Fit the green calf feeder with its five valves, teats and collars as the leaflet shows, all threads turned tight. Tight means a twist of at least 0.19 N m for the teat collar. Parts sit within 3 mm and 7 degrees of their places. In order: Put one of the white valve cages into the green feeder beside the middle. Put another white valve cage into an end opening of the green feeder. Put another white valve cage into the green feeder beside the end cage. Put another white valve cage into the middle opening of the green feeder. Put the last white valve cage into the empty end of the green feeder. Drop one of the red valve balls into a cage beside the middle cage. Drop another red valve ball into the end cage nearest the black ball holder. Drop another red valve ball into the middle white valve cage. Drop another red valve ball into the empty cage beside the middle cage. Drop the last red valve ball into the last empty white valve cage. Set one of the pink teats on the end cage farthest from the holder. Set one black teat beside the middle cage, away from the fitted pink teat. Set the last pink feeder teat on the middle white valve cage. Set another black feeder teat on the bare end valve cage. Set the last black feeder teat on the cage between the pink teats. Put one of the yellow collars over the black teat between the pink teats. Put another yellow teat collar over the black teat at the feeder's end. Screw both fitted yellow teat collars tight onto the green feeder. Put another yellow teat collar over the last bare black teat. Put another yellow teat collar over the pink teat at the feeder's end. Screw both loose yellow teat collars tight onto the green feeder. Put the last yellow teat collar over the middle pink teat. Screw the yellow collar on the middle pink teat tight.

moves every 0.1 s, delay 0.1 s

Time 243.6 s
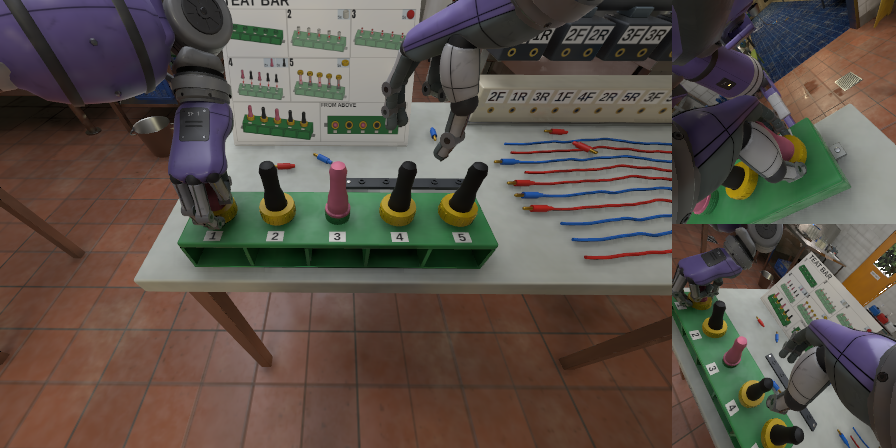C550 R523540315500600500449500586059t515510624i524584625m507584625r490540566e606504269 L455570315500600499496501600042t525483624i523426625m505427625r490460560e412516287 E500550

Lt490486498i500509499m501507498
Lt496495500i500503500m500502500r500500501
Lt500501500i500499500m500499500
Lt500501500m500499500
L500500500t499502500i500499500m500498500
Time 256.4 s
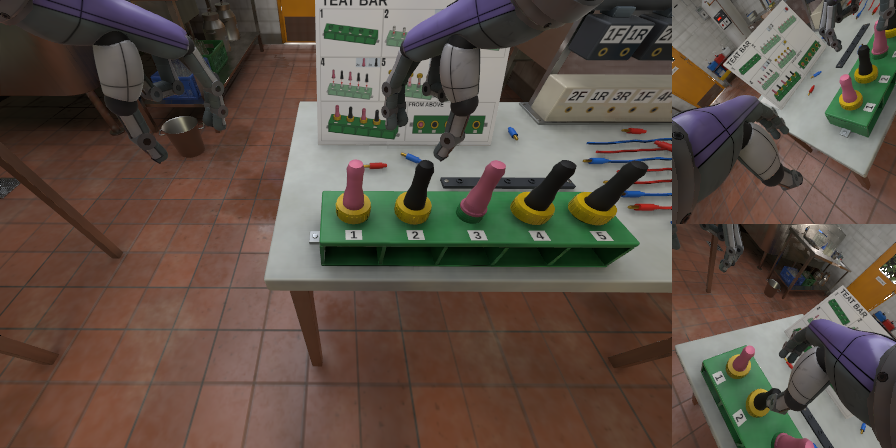C550 R523540316500600500449500586059t515510624i524584625m507584625r490540566e606504269 L459539313500600500451500413060t516491624i524416626m506416625r490460566e384511255 E500550

B500541500
B499541500
B499541500
B499542500
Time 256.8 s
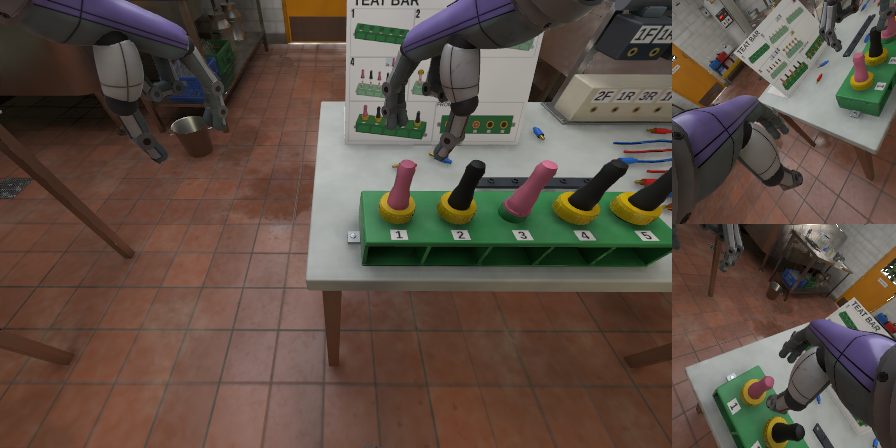C550 R523540315500600500449500586059t515510624i524584625m507584625r490540566e606504269 L459539313500600500451500413060t516491624i524416626m506416625r490460566e384511255 E500550

B500542499
B500543499
B500543500
B499542500
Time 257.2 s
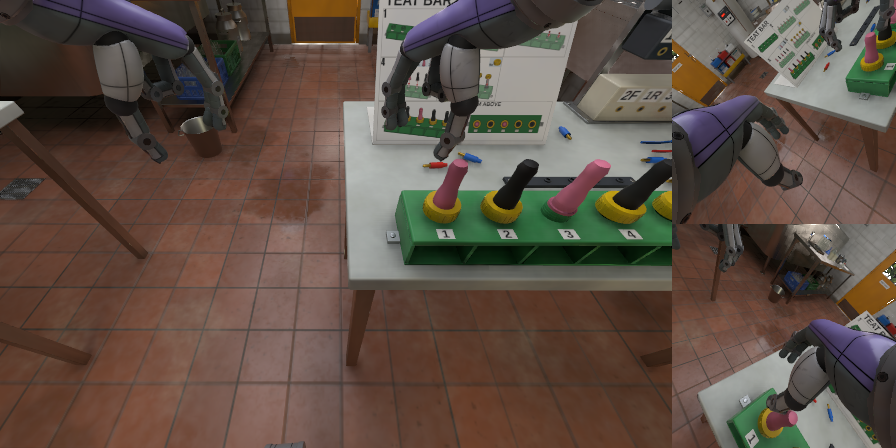C550 R523540315500600500449500586059t515510624i524584625m507584625r490540566e606504269 L458538313500600500451500413060t516491624i524416626m506416625r490460566e384511255 E500550

B499543500
B499543499
B500544500
B500543500
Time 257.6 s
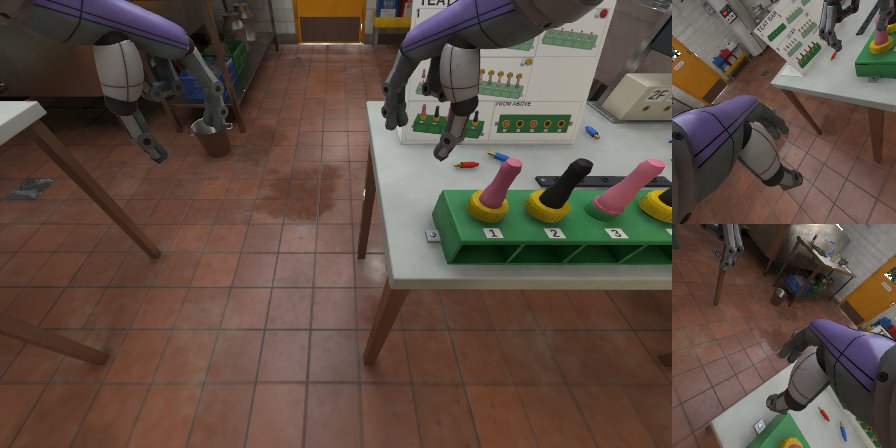C550 R523540316500600500449500586059t515510624i524584625m507584625r490540566e605504269 L458538313500600500451500413060t516491624i524416626m506416625r490460566e384511255 E500550

B500543500
B499542499
B499542499
B499541500
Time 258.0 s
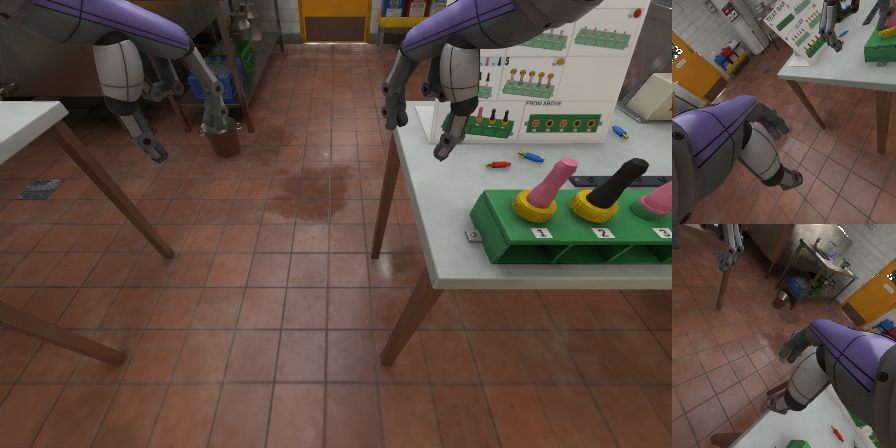C550 R523540316500600500449500586059t515510624i524584625m507584625r490540566e606504269 L458538313500600500451500413060t516491624i524416626m506416625r490460566e384510255 E500550

B500541500
B500541500
B500540499
B499538500
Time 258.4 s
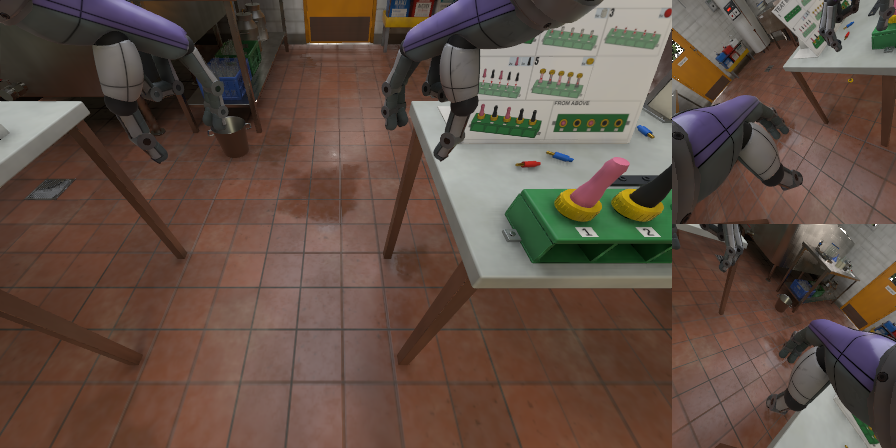C550 R523540316500600500449500586059t515510624i524584625m507584625r490540566e606504269 L458538313500600500451500413060t516491624i524416626m506416625r490460566e384511255 E500550

B499537500
B499536500
B500535499
B500534499
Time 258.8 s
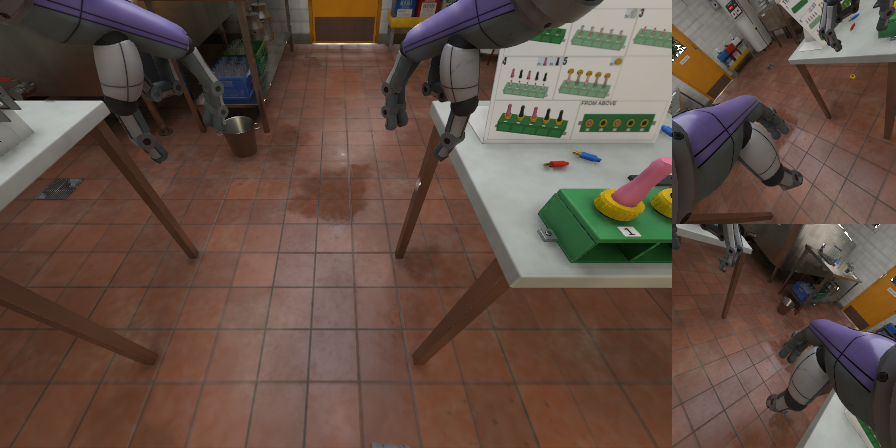C550 R523540316500600500449500586059t515510624i524584625m507584625r490540566e606504269 L458538313500600500451500413060t516491624i524416626m506416625r490460566e384511255 E500550

B500533500
B500531500
B500530500
B499529500
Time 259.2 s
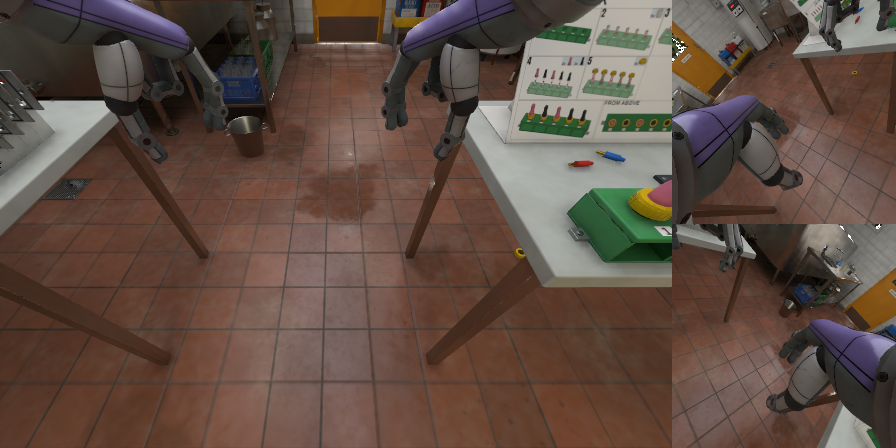C550 R523540316500600500449500586059t515510624i524584625m507584625r490540566e606504269 L459539313500600500451500413060t516491624i524416626m506416625r490460566e384511255 E500550

B499528500
B499525500
B500524500
B500522500
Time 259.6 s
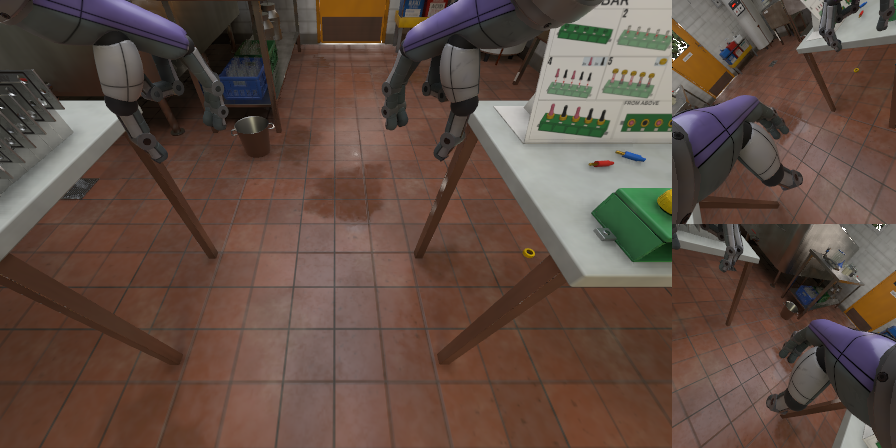C550 R523540316500600500449500586059t515510624i524584625m507584625r490540566e606504269 L459539313500600500451500413060t516491624i524416626m506416625r490460566e384511255 E500550

B500521499
B500519499
B500517500
B500515500
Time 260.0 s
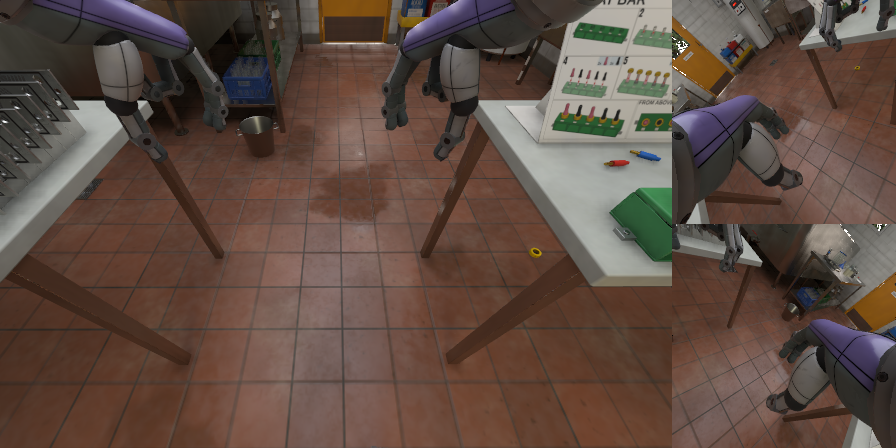C550 R523540316500600500449500586059t515510624i524584625m507584625r490540566e606504269 L459539313500600500451500413060t516491624i524416626m506416625r490460566e384511255 E500550

B500513500
B500511500
B500509500
B500508500
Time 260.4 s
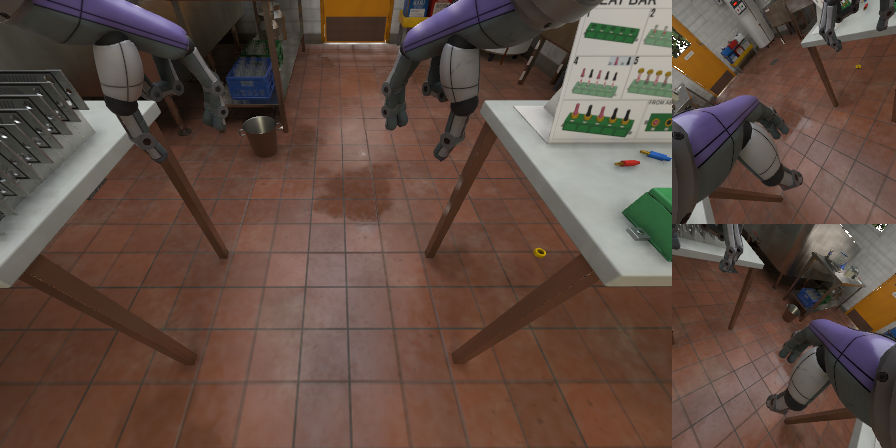C550 R523540315500600500449500586059t515510624i524584625m507584625r490540566e606504269 L459539313500600500451500413060t516491624i524416626m506416625r490460566e384511255 E500550

B500506500
B500504500
hold
hold
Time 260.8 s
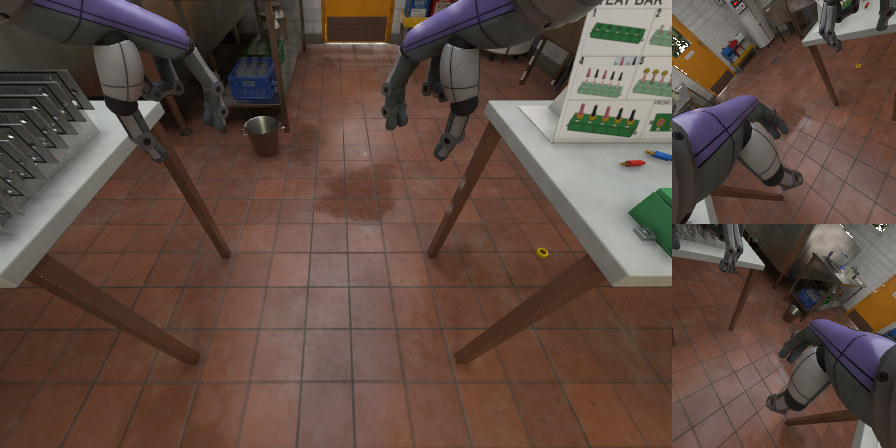C550 R523540315500600500449500586059t515510624i524584625m507584625r490540566e606504269 L459539313500600500451500413060t516491624i524416626m506416625r490460566e384511255 E500550

hold
hold
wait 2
B504500500
B509500500
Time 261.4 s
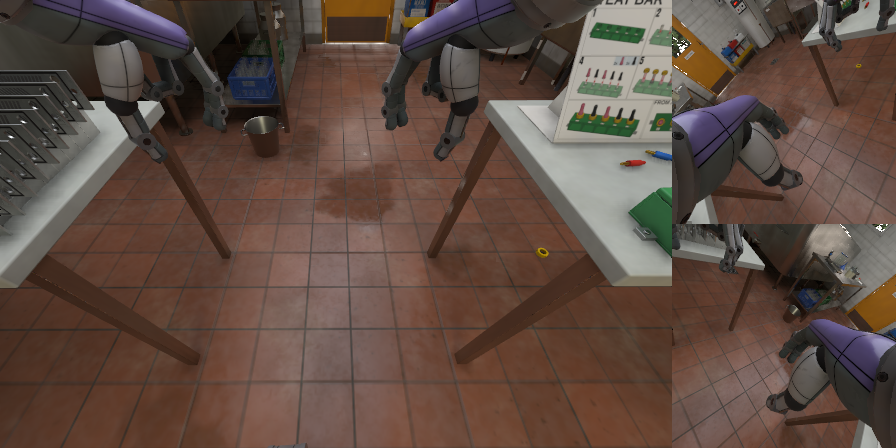C550 R523540315500600500449500586059t515510624i524584625m507584625r490540566e606504269 L458538313500600500451500413060t516491624i524416626m506416625r490460566e384511255 E500550

B515500500
B520500500
B525499500
B530499500
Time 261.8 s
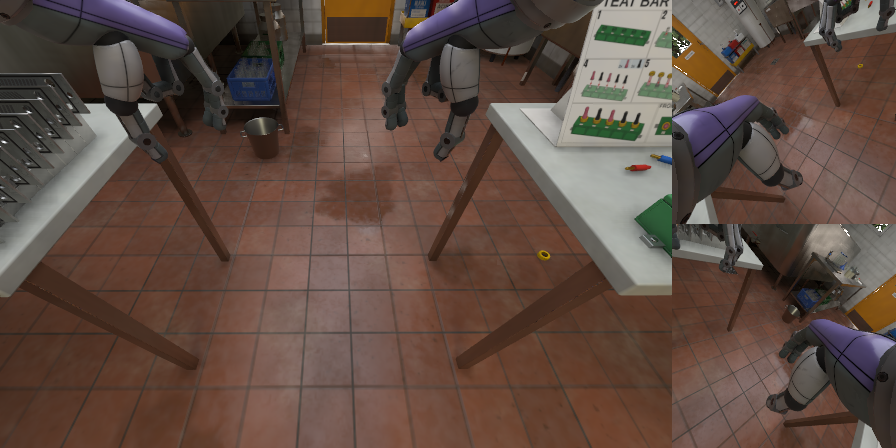C550 R523540316500600500449500586059t515510624i524584625m507584625r490540566e606504269 L459538313500600500451500413060t516491624i524416626m506416625r490460566e384511255 E500550

B535499500
B539500500
B544500500
B548499500
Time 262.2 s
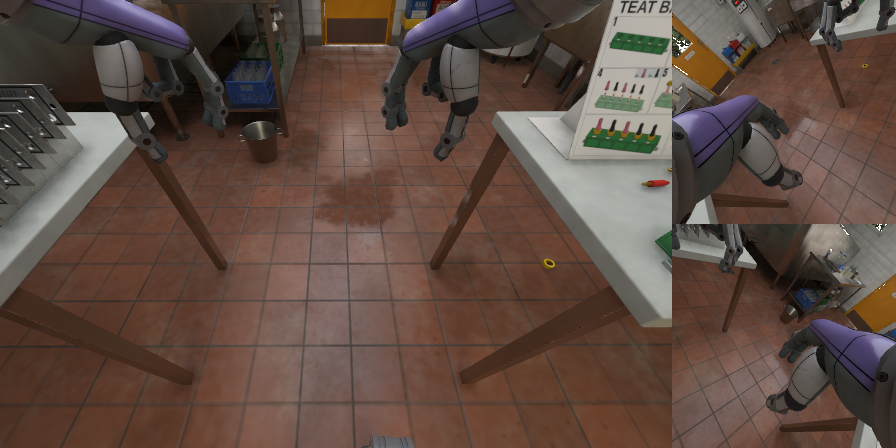C550 R523540316500600500449500586059t515510624i524584625m507584625r490540566e606504269 L458538313500600500451500413060t516491624i524416626m506416625r490460566e384511255 E500550

B553499500
B556499500
B561499500
B565499500
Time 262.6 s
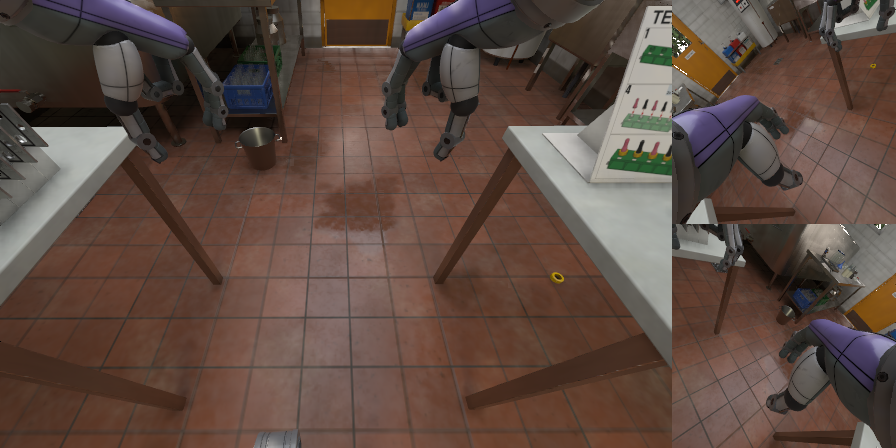C550 R523540316500600500449500586059t515510624i524584625m507584625r490540566e606504269 L458538313500600500451500413060t516491624i524416626m506416625r490460566e384511255 E500550

B567499500
B569499500
B571499500
B574499500
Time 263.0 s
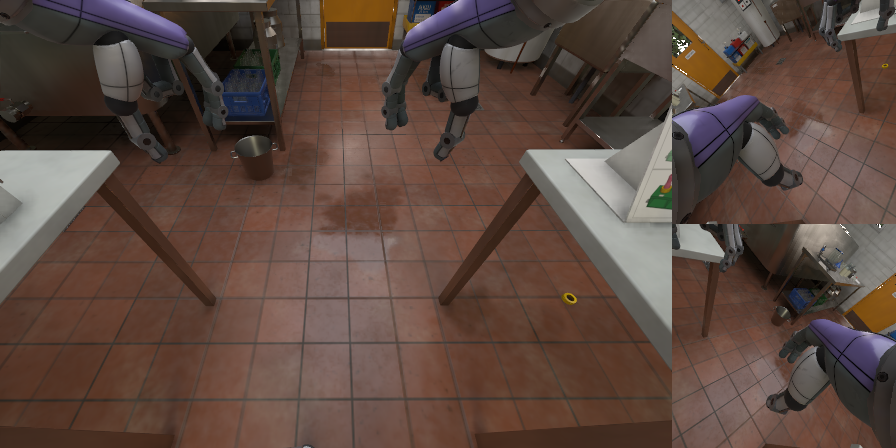C550 R523540315500600500449500586059t515510624i524584625m507584625r490540566e606504269 L458539313500600500451500413060t516491624i524416626m506416625r490460566e384510255 E500550

B577499500
B577499500
B577499500
B579499500
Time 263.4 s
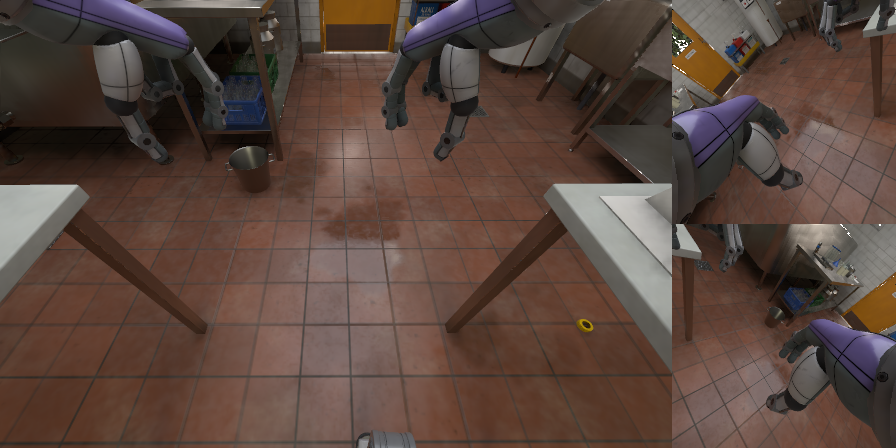C550 R523540315500600500449500586059t515510624i524584625m507584625r490540566e606504269 L458539313500600500451500413060t516491624i524416626m506416625r490460566e384510255 E500550

B579499500
B578499500
B578499500
B577499500
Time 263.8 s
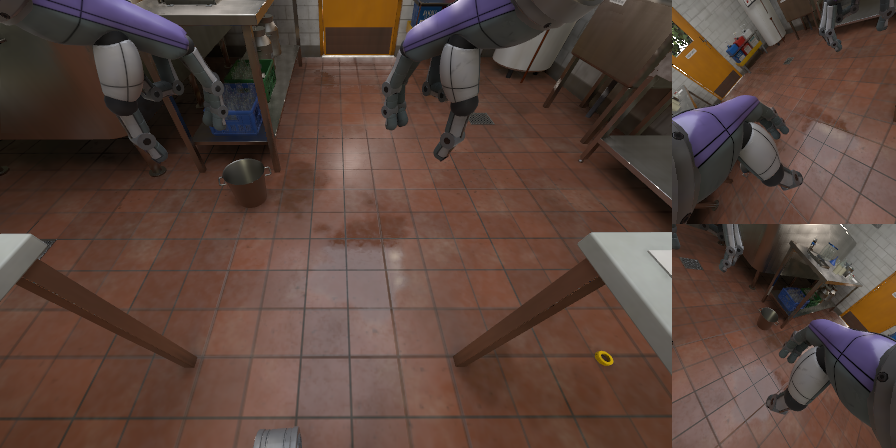C550 R523540315500600500449500586059t515510624i524584625m507584625r490540566e606504269 L458539313500600500451500413060t516491624i524416626m506416625r490460566e384510255 E500550

B577499500
B575499500
B574499500
B571499500
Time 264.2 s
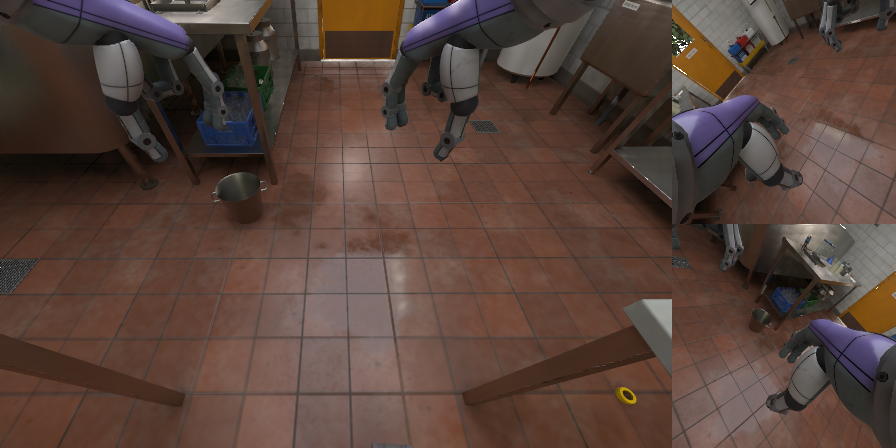C550 R523540315500600500449500586059t515510624i524584625m507584625r490540566e606504269 L458538313500600500451500413060t516491624i524416626m506416625r490460566e384510255 E500550

B567499500
B565499500
B563499500
B560499500
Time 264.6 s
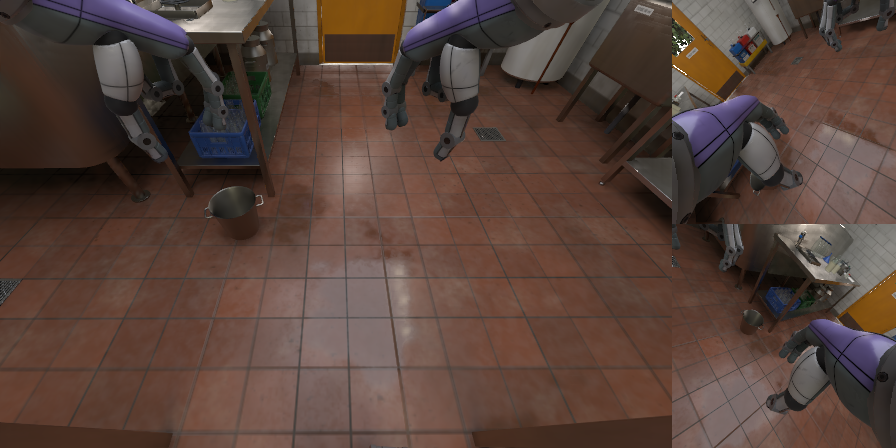C550 R523540316500600500449500586059t515510624i524584625m507584625r490540566e606504269 L458538313500600500451500413060t516491624i524416626m506416625r490460566e384511255 E500550

B556499500
B550499500
B546499500
B542499500
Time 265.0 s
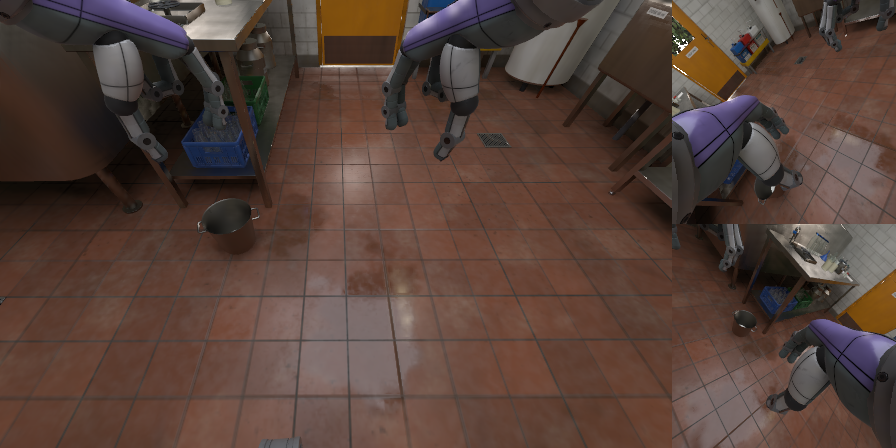C550 R523540315500600500449500586059t515510624i524584625m507584625r490540566e606504269 L458539313500600500451500413060t516491624i524416626m506416625r490460566e384510255 E500550

B537500500
B533500500
B528500500
B523499500
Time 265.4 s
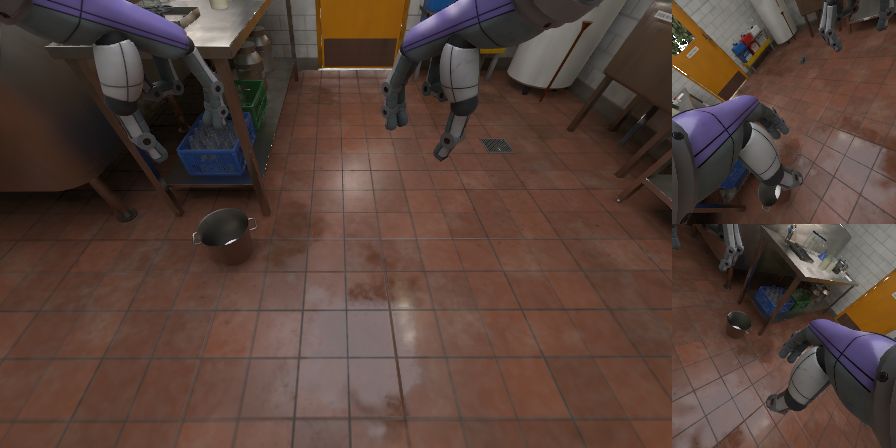C550 R523540315500600500449500586059t515510624i524584625m507584625r490540566e606504269 L458539313500600500451500413060t516491624i524416626m506416625r490460566e384510255 E500550

B517499500
B511500500
B506500500
B503500500
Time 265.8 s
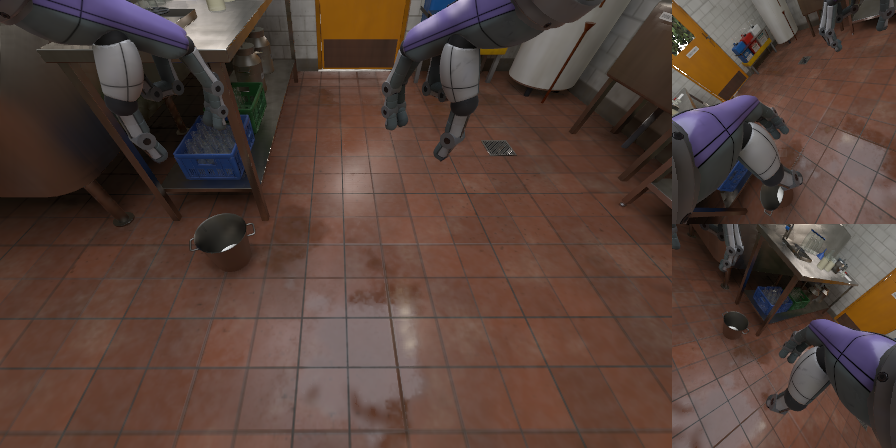C550 R523540315500600500449500586059t515510624i524584625m507584625r490540566e606504269 L458539313500600500451500413060t516491624i524416626m506416625r490460566e384510255 E500550

B504500497
B508500493
B514499488
B519498485
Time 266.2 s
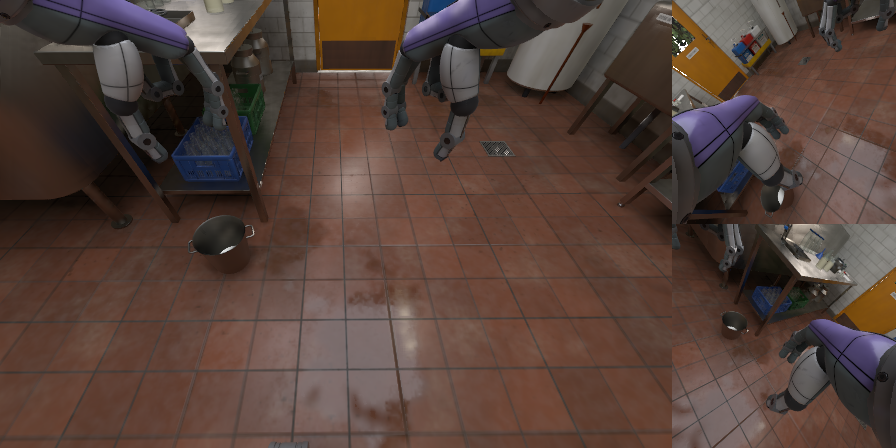C550 R523540316500600500449500586059t515510624i524584625m507584625r490540566e606504269 L459538313500600500451500413060t516491624i524416626m506416625r490460566e384511256 E500550

B524498481
B529497477
B533497472
B537496469
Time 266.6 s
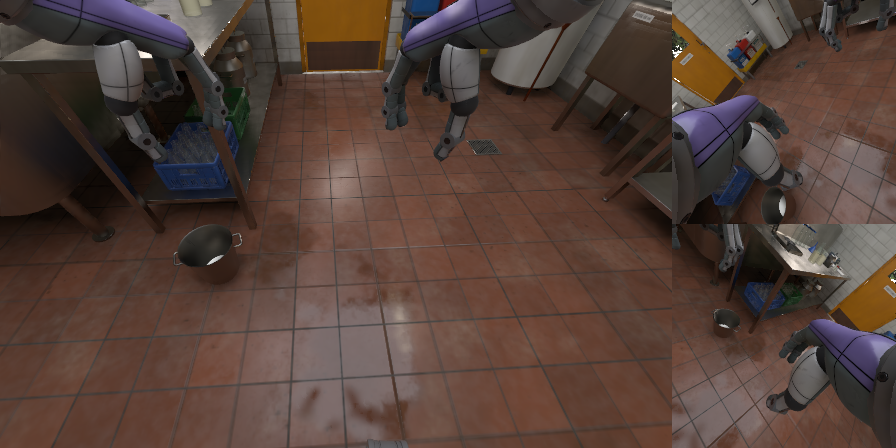C550 R523540316500600500449500586059t515510624i524584625m507584625r490540566e606504269 L459538313500600500451500413060t516491624i524416626m506416625r490460566e384511256 E500550

B540496466
B545495463
B548495460
B552494457
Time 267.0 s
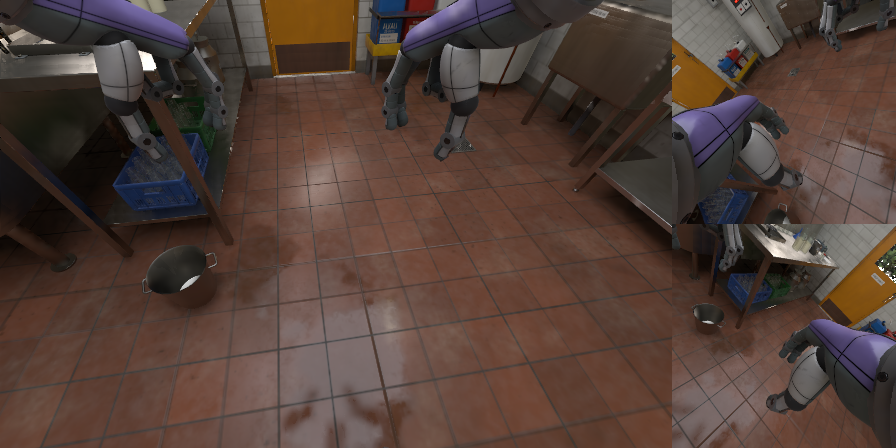C550 R523540316500600500449500586059t515510624i524584625m507584625r490540566e606504269 L459538313500600500451500413060t516491624i524416626m506416625r490460566e384511256 E500550

B556494453
B560493450
B562492448
B566492444
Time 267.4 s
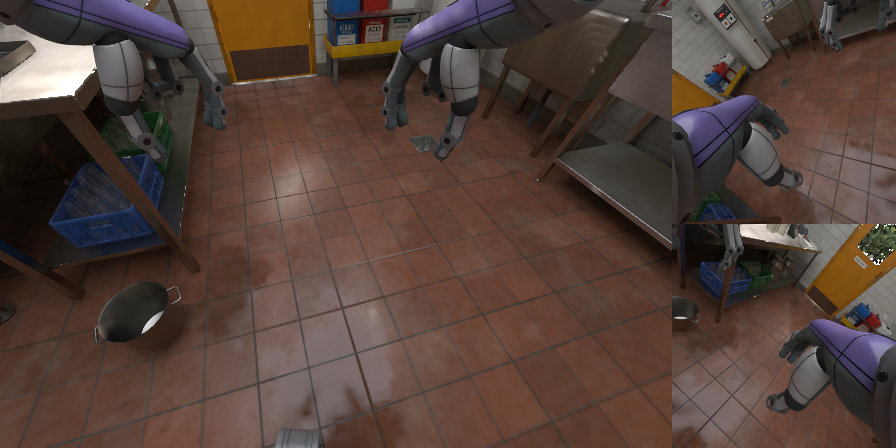C550 R523540315500600500449500586059t515510624i524584625m507584625r490540566e606504269 L459539313500600500451500413060t516491624i524416626m506416625r490460566e384510255 E500550

B569491442
B571491441
B573491440
B574491438
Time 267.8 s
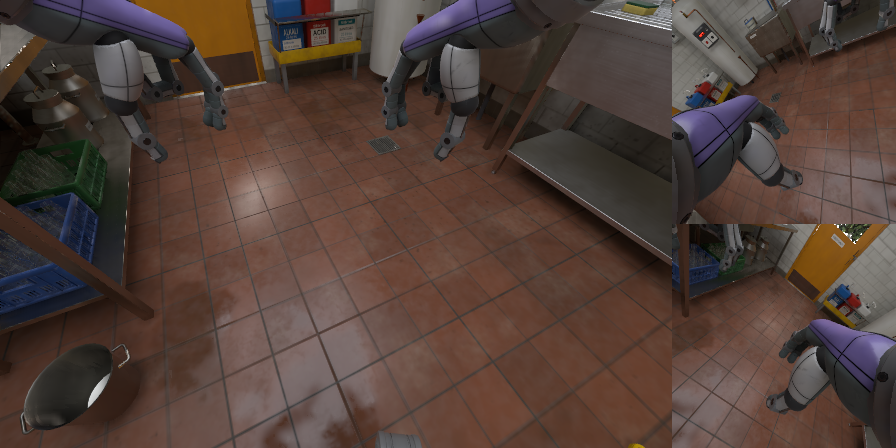C550 R523540316500600500449500586059t515510624i524584625m507584625r490540566e606504269 L459538313500600500451500413060t516491624i524416626m506416625r490460566e384511256 E500550

B575490437
B577490435
B577490436
B577490435
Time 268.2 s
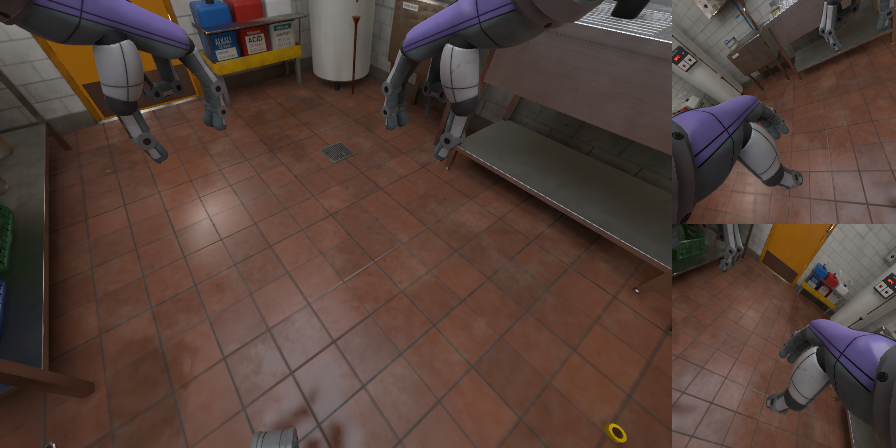C550 R523540315500600500449500586059t515510624i524584625m507584625r490540566e606504269 L459538313500600500451500413060t516491624i524416626m506416625r490460566e384510255 E500550

B579489434
B578489435
B578490435
B579490433
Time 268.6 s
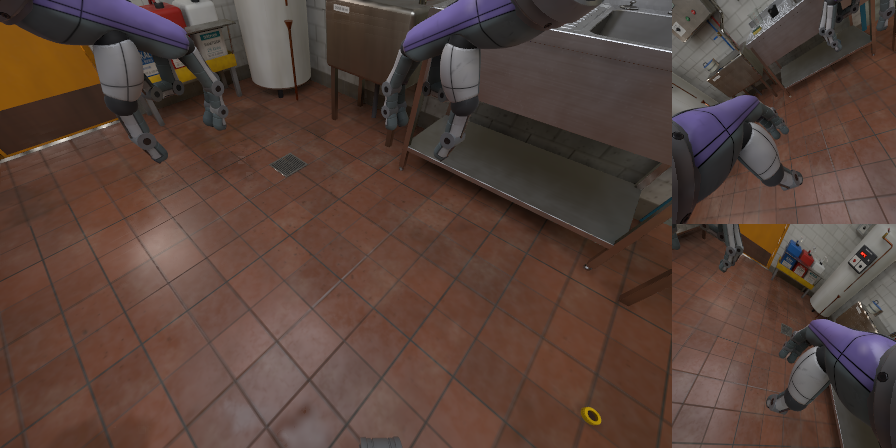C550 R523540315500600500449500586059t515510624i524584625m507584625r490540566e606504269 L459539313500600500451500413060t516491624i524416626m506416625r490460566e384510255 E500550

B578490434
B578490435
B577490436
B574490439
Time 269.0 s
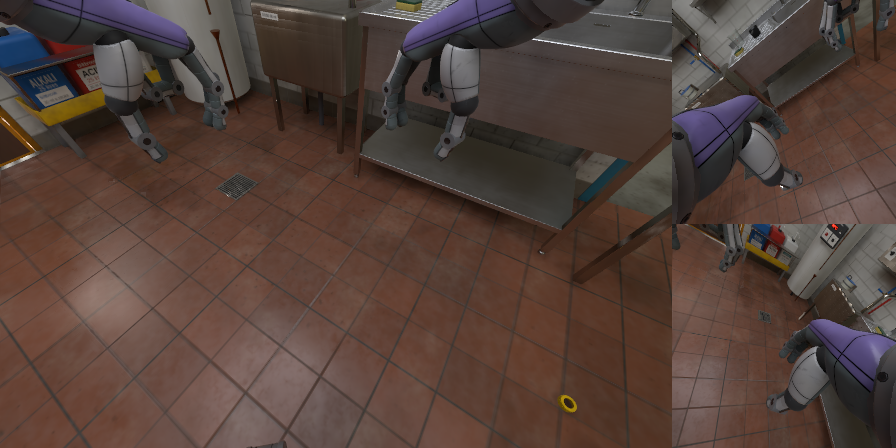C550 R523540316500600500449500586059t515510624i524584625m507584625r490540566e606504269 L459538313500600500451500413060t516491624i524416626m506416625r490460566e384511256 E500550

B572491440
B570491441
B567492443
B564492446
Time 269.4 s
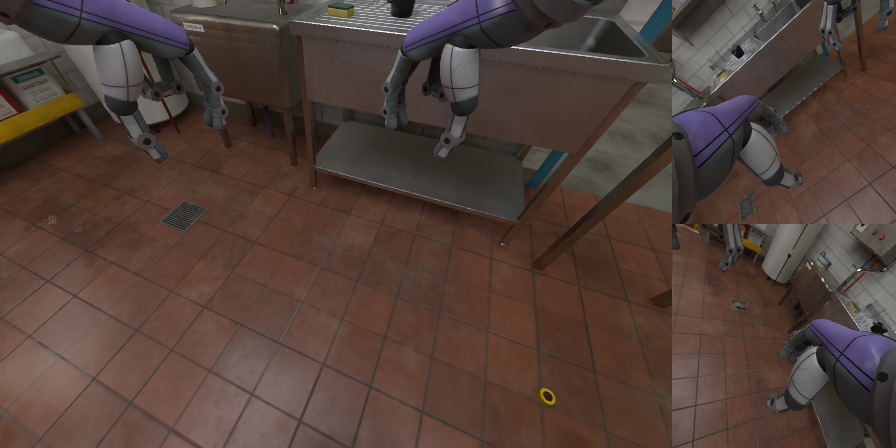C550 R523540315500600500449500586059t515510624i524584625m507584625r490540566e606504269 L459538313500600500451500413060t516491624i524416626m506416625r490460566e384510255 E500550

B563492448
B560493451
B556494453
B551494457
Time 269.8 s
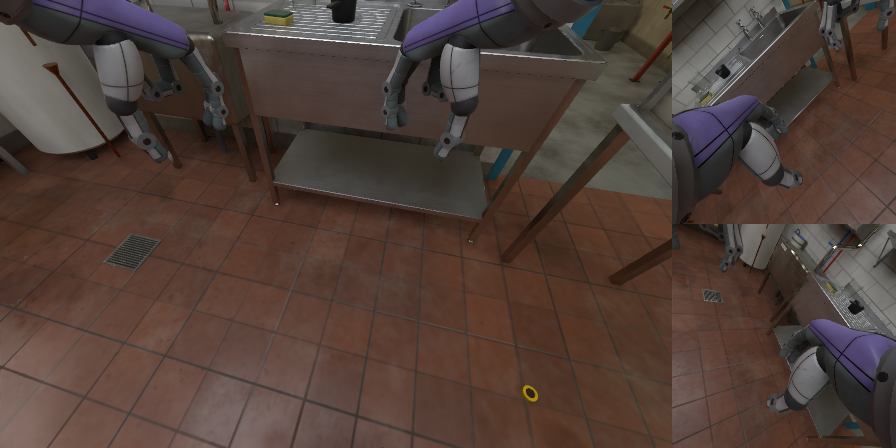C550 R523540315500600500449500586059t515510624i524584625m507584625r490540566e606504269 L459538313500600500451500413060t516491624i524416626m506416625r490460566e384510255 E500550

B547495461
B544496464
B540496466
B535496470
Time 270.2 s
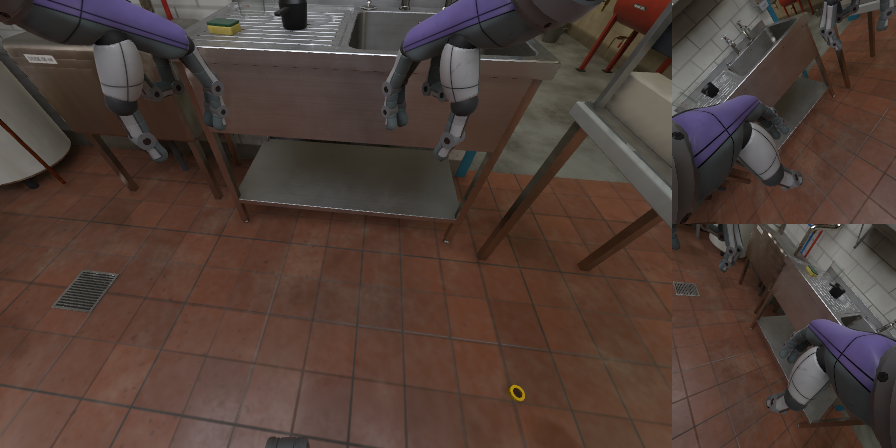C550 R523540316500600500449500586059t515510624i524584625m507584625r490540566e606504269 L458538313500600500451500413060t516491624i524416626m506416625r490460566e384511255 E500550

B531497474
B527498478
B523498481
B517498485
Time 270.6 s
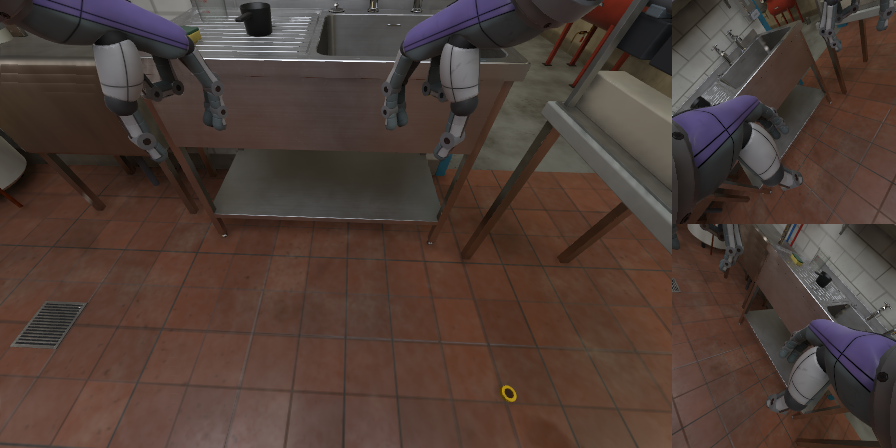C550 R523540316500600500449500586059t515510624i524584625m507584625r490540566e606504269 L458538313500600500451500413060t516491624i524416626m506416625r490460566e384510255 E500550

B512499490
B508500494
hold
hold
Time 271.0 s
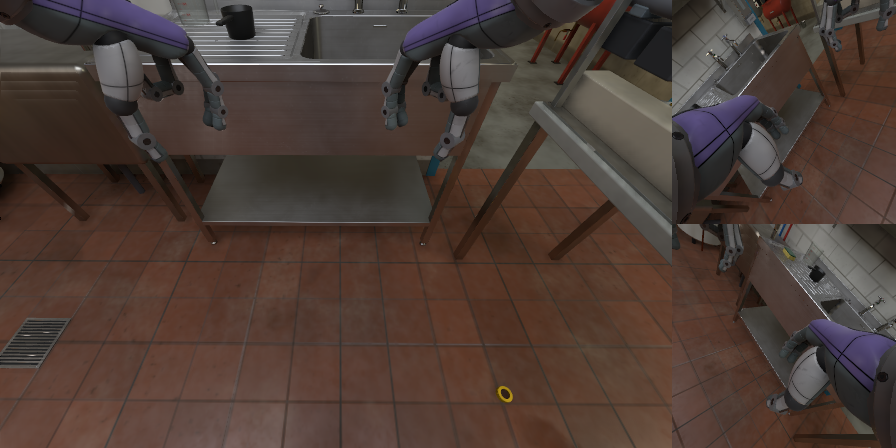C550 R523540316500600500449500586059t515510624i524584625m507584625r490540566e606504269 L458538313500600500451500413060t516491624i524416626m506416625r490460566e384510255 E500550

hold
hold
hold
hold
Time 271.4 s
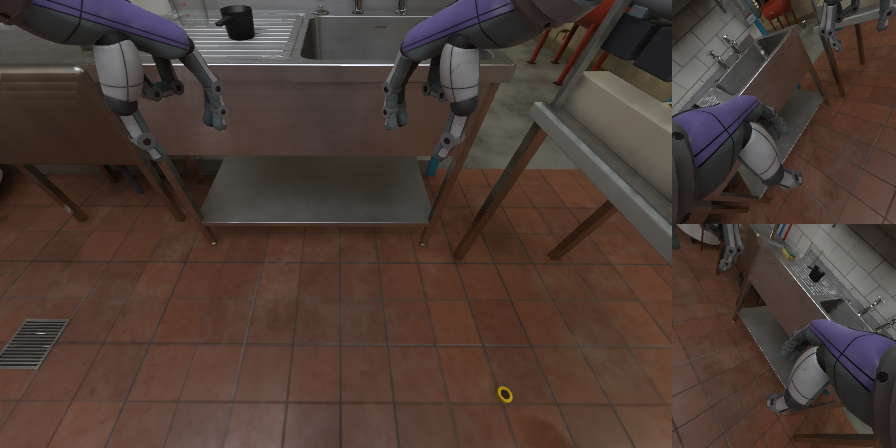C550 R523540316500600500449500586059t515510624i524584625m507584625r490540566e606504269 L458538313500600500451500413060t516491624i524416626m506416625r490460566e384511256 E500550

R500501500 L500501500
R500505500e500512504 L500505500e500511504
R500510500e500523508 L500510500e500520507
R500516501e500530509 L500516501e500526508
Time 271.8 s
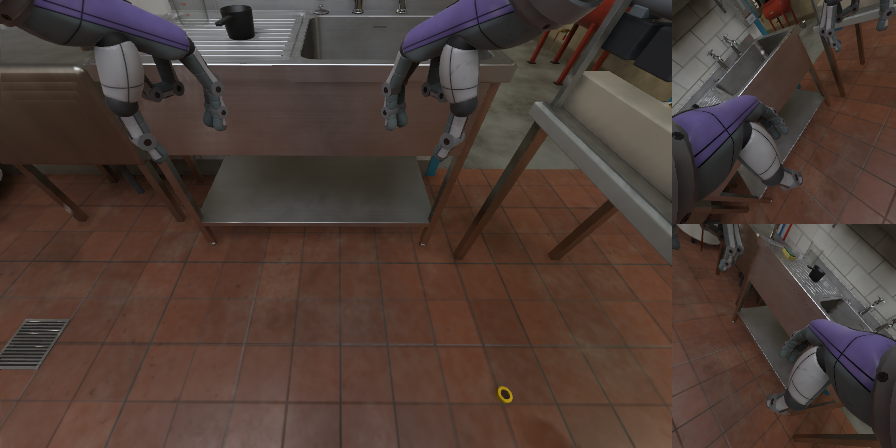C550 R523540316500600500449500586059t515510624i524584625m507584625r490540566e606505270 L459539313500600500451500413060t516491624i524416626m506416625r490460566e384511256 E500550

R500519501e500531509 L500518501e501528507
R500524500499500500500e499536510 L500524500e500533508
R500526500e499537510 L500526500e500535508
R500528501e500537509 L500528501499500500500e500535508
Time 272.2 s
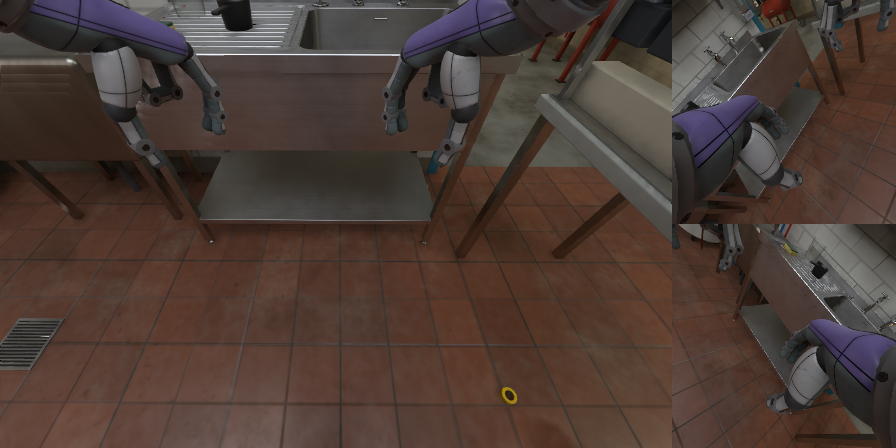C550 R523541314500600500449500586059t515510624i524584625m507584625r490540566e606511272 L459539312500600500451500413060t516491624i524416626m506416625r490460566e384516257 E500550

R500527501e500536509 L500527501e500533508
R500525500e499534509 L500526500e500531507
R500526500e499534509 L500526500e500532507
R500524500e499531508 L500524500e500530507
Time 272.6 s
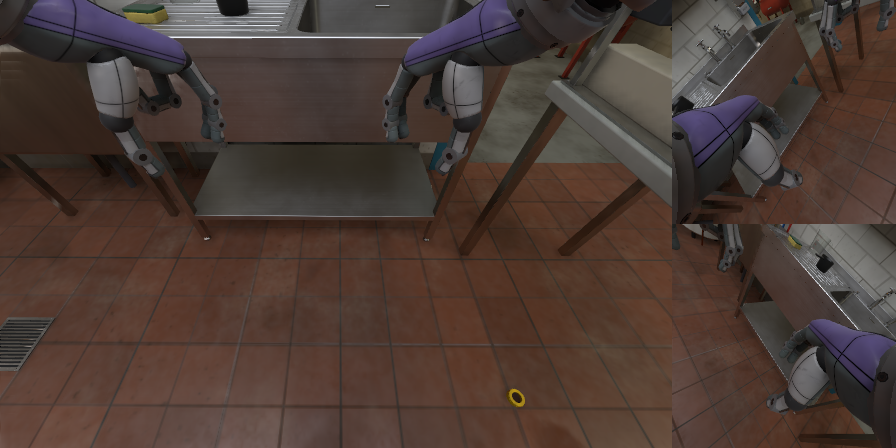C550 R523542311500600499449501586059t515510624i524584625m507584625r490540566e606516272 L458540309500600499451499413060t516491624i524416626m506416625r490460566e384520257 E500550

R500521501e499527508 L500521501e500527507
R500521500e499527508 L500521500e500527507
R500523500e499530509 L500523500e500529508
R500525500e498532510 L500524500e500531508
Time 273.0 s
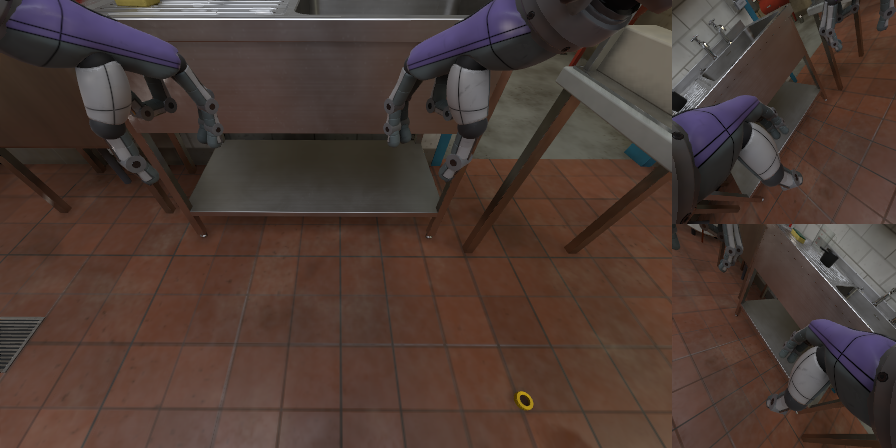C550 R523541308500600499449501586059t515510624i524584625m507584625r490540566e606518272 L458540306500600499451499413060t516491624i524416626m506416625r490460566e384521257 E500550

R499524500e498531510 L500524501e500531508
R500522500e498528509 L500522500e500528508
R500522500e498529509 L500522500e500528508
R500521500e498527509 L501520500e500526508
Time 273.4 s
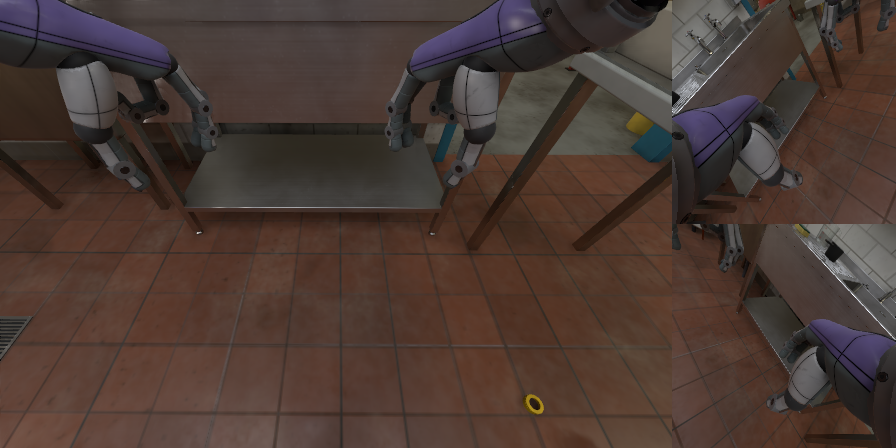C550 R523540305500600499449501586059t515510624i524584625m507584625r490540566e605520273 L458539303500600499451499413060t516491624i524416626m506416625r490460566e384523256 E500550

R500519500e498525509 L500520500e501526508
R500520500e498525509 L500520500e500526508
R500521500e498528510 L500522500e500528508
R500523500e498529510 L500523500e501529508
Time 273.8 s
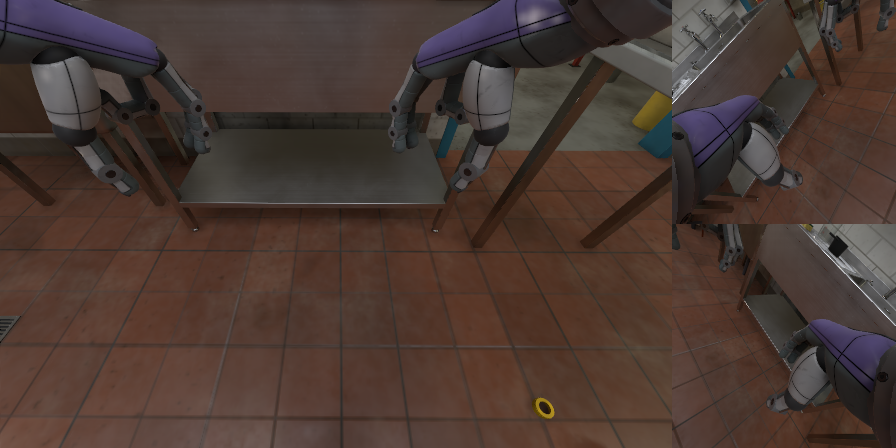C550 R523538301500600499449500586059t515510624i524584625m507584625r490540566e604520273 L459537299500600499451499413060t516491624i524416626m506416625r490460566e384524256 E500550

R500520500e498526509 L500520499500500500500e501526508
R500518500e498523508 L500518499e501523507
R500519499e498523508 L500518499e500523506
R500519499e498523508 L500519500500500500500e500523506
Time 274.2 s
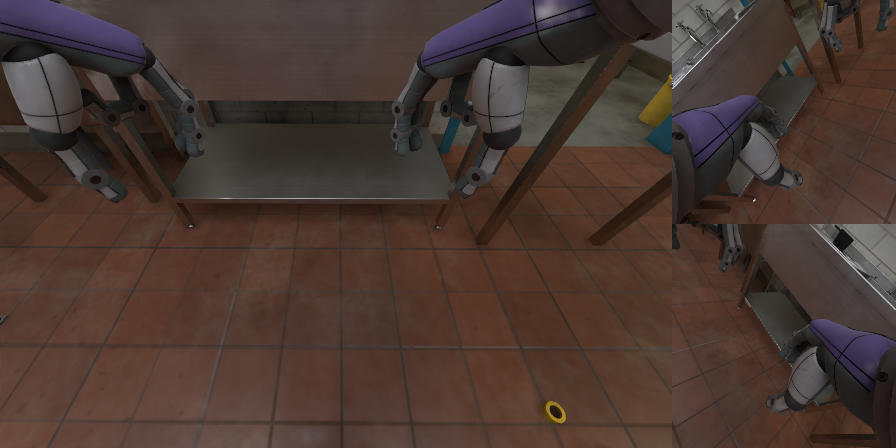C550 R523537298500600499449501586059t515510624i524584625m507584625r490540566e604522273 L459536296500600500451500413060t516491624i524416626m506416625r490460566e384525256 E500550

R500520499e498524508 L500519500e501524507
R500518499e497524508 L500519499e501524507
R500515500e497521508 L500516499e501521507
R500511499501500500500e497517506 L500511499e502516506
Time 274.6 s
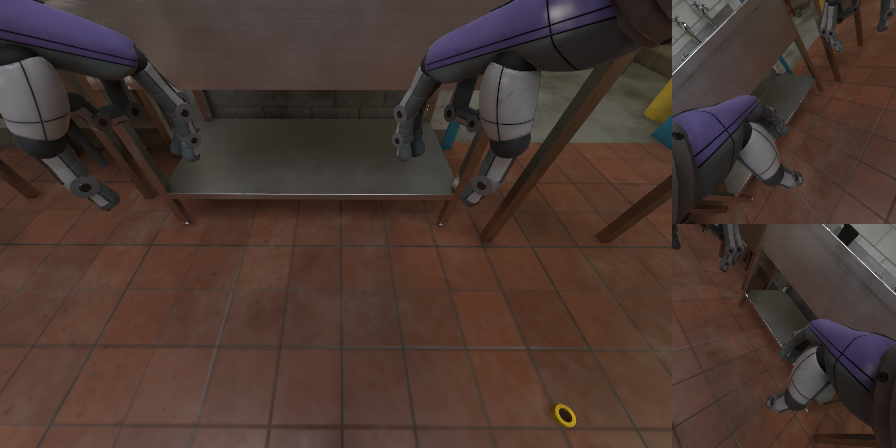C550 R523537295500600499449501586059t515510624i524584625m507584625r490540566e603523274 L459535293500600500451500413060t516491624i524416626m506416625r490460566e384526256 E500550

R500507499e497511504 L500506500e502512505
Re498506502
hold
hold
